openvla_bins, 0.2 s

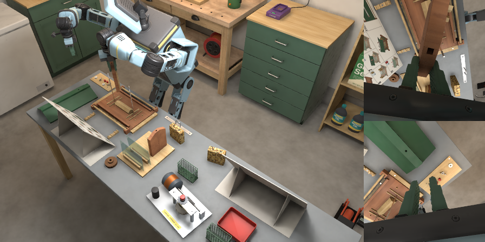R -705 -444 2027, 2 70 72, -26 -69 68, 19. L -392 -299 1779, 3 70 72, 96 -23 18, 19. Base. Camera 1440, -3 -70 -72

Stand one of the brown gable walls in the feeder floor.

128 128 128 128 128 128 43 117 115 132 129 148 150 22 128 128 128
